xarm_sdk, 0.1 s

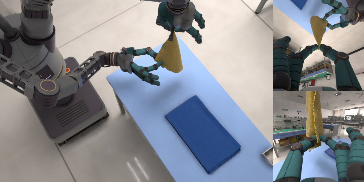R 520 618 1064, 65 75 13, 75 -66 2, 0, tips 0 -14 233, 37 124 232, 0 14 235, -37 124 232. L 547 683 1356, -18 17 -97, -72 -69 1, 0, tips 0 17 232, 37 -124 232, 0 -11 235, -37 -124 232. Camera 1093 176 2396, -34 17 -93, 54 84 -5
right.set_servo_cartesian([520.3, 618.4, 1064.3, 6.8, -82.3, -137.8])
right.set_gripper_position(0)
right.move_thumb(0.0, -13.9, 233.0)
right.move_index(36.8, 124.3, 231.9)
right.move_middle(0.0, 14.1, 235.2)
right.move_ring(-36.8, 124.0, 232.2)
left.set_servo_cartesian([547.0, 682.8, 1356.3, 179.3, 14.6, -46.5])
left.set_gripper_position(0)
left.move_thumb(0.0, 17.0, 232.3)
left.move_index(36.8, -124.2, 232.1)
left.move_middle(0.0, -11.2, 235.4)
left.move_ring(-36.8, -123.8, 232.1)

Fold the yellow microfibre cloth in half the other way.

right.set_servo_cartesian([516.2, 607.3, 1069.4, 27.6, -85.1, -156.5])
right.move_thumb(0.0, 4.6, 224.4)
right.move_index(36.9, 124.4, 231.8)
right.move_middle(0.0, -13.2, 222.6)
right.move_ring(-36.9, 124.8, 232.2)
left.set_servo_cartesian([540.7, 691.1, 1356.0, 179.7, 12.4, -48.9])
left.move_thumb(0.0, 0.0, 224.7)
left.move_index(36.9, -124.8, 232.0)
left.move_middle(0.0, 16.5, 221.8)
left.move_ring(-36.9, -124.2, 232.3)
